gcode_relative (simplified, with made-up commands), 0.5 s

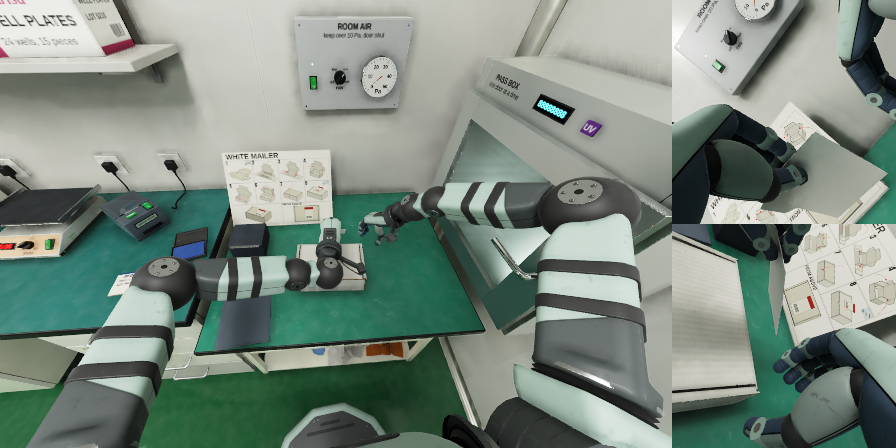R 588 -197 943, -5 5 -100, 81 59 -1, 44, tips 13 11 104, 18 68 106, 3 68 105, -10 68 102. L 601 -82 987, 67 -10 -73, -72 15 -68, 0, tips 12 -35 104, 18 -45 106, 3 -45 105, -11 -42 102. Base. Camera 146 -9 1490, 68 -12 -72, -17 -99 1

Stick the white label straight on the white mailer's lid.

T1 G91 G1 X-0.8 Y-2.0 Z0.0 A0.1 B-0.2 C0.0 S44.1
T2 G91 G1 X-0.8 Y-2.0 Z0.2 A0.1 B-0.2 C0.0 S0.0
M100 (base) -1.9 -1.2 0.0
